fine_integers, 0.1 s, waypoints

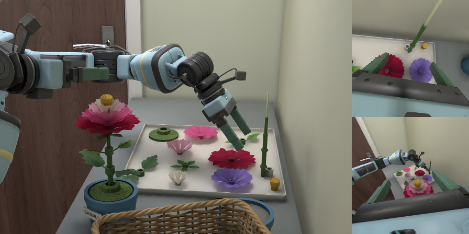R 418 -35 352, 43 88 -21, 90 -42 10, 110. L 725 281 106, 59 -12 -80, -13 -99 5, 110. Camera 741 -951 619, -14 93 -35, 99 15 0
41815,-3500,35155,-16886,-11800,-14555,11000,72451,28069,10626,28871,-1607,9652,11000

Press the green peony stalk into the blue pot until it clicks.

41811,-3506,35149,-16888,-11804,-14552,11000,73124,28977,11026,29335,-1414,10007,11000
